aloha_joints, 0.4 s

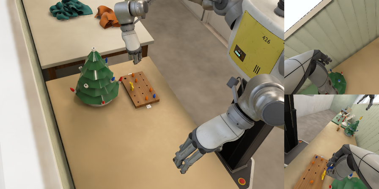R joints 22 76 -20 125 103 -77 -37, 457 -338 217, -10 -11 -99, 11 99 -12, 5, tips 17 39 134, 26 60 136, 7 61 135, -11 45 62. L joints 77 86 -52 112 -99 77 -133, 563 299 442, 0 0 -100, -100 0 0, 104, tips 9 10 133, 25 -112 135, 6 -113 135, -11 -113 131. Torso joints 802. Base. Camera 875 543 1059, -31 -59 -75, -91 41 6
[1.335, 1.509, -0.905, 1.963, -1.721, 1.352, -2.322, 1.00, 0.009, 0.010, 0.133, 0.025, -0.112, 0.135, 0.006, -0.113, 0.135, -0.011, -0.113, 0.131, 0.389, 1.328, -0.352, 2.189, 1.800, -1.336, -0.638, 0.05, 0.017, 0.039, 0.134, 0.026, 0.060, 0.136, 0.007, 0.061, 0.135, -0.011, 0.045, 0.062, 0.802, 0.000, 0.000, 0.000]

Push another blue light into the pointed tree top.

[1.334, 1.511, -0.905, 1.964, -1.719, 1.351, -2.322, 1.00, 0.009, 0.010, 0.133, 0.025, -0.112, 0.135, 0.007, -0.113, 0.135, -0.011, -0.113, 0.131, 0.744, 1.175, -0.481, 2.033, 1.791, -1.529, -0.421, 0.00, 0.017, 0.047, 0.132, 0.025, 0.055, 0.134, 0.007, 0.059, 0.134, -0.011, 0.044, 0.063, 0.802, 0.000, 0.000, 0.000]
